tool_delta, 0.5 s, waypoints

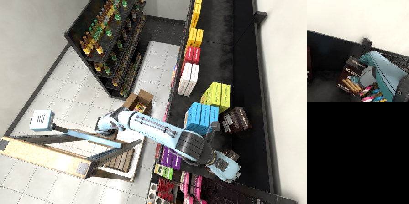R 293 580 -19, 43 90 3, 71 -32 -63, 31, tips 15 22 124, 21 69 125, 4 67 125, -12 67 121, -27 86 109. Camera 2352, -1 92 40, 100 1 0

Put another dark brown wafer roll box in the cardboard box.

R555477385478514500485t500516496i500492498m500496499r500498499l500499500
